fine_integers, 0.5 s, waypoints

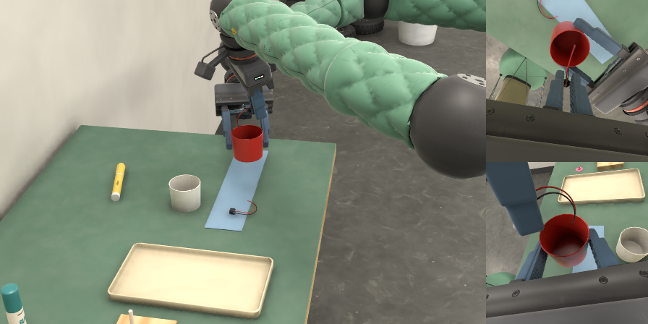R 790 188 123, -22 84 -50, 97 26 0, 58. L 769 184 188, -12 -22 -97, 51 -85 13, 11. Camera 553 1358 776, 18 -84 -51, -98 -19 -2
79040,18812,12252,-13331,-17385,-7768,5759,76915,18386,18786,28427,7703,-2635,1051

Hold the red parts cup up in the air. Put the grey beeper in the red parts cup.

79036,18656,12224,-13423,-17411,-7687,5172,76912,18297,18759,28428,7720,-2635,782
